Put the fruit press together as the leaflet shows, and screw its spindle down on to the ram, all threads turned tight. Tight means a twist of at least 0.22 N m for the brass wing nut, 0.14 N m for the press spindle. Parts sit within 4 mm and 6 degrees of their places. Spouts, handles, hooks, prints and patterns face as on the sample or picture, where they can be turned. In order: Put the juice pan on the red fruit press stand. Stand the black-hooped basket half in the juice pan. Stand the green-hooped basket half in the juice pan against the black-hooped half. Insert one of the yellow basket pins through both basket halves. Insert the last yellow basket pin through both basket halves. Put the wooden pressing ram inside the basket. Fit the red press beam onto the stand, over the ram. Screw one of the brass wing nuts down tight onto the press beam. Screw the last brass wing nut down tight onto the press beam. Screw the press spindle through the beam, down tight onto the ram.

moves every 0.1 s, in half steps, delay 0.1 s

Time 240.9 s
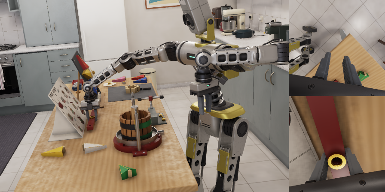C516 R403682768500600500600500503036e467591773 L548618585500600500420500440027e621563581

R526392469
R538398450
R551414435500498500500
R562430422
R569442414
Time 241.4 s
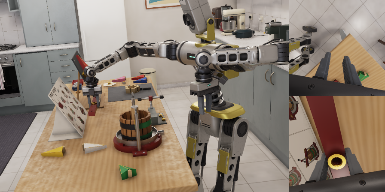C516 R412659758500600501600500503036e475582785 L548618585500600500420500440027e621563581

R571450411498498499500
R572454409
R572454409498498499500
R572454409e487484482
R573454407500498500500e480476473
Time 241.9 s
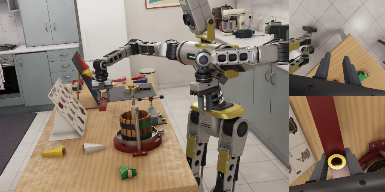C516 R433645731500600500600500504036e476579787 L548618585500600500420500440027e621563581

R574454408500496500500
R574454410
R574452410
R572454409499498497500
R572454409
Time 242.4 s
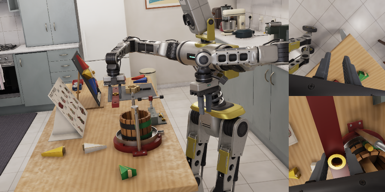C516 R453633707499600501600501506036e469572774 L548618585500600500420500440027e621563581

R573454412500496500500e472460421
R568456416e477458420
R561462424e485462423
R547478442
R530496462
